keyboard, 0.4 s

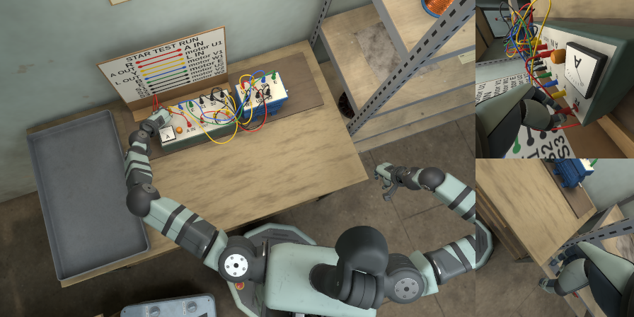R 497 1296 232, 13 94 -30, -40 33 86, 17, tips 13 18 104, 13 60 105, 5 36 63, -8 34 56. L -299 1321 500, -34 69 64, -90 -4 -44, 1, tips 12 -30 104, 13 -50 106, 5 -38 53, -8 -36 47. Base. Camera 2268, 0 97 24, 100 0 0

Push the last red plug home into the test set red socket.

L> s1 i1 l1 x1
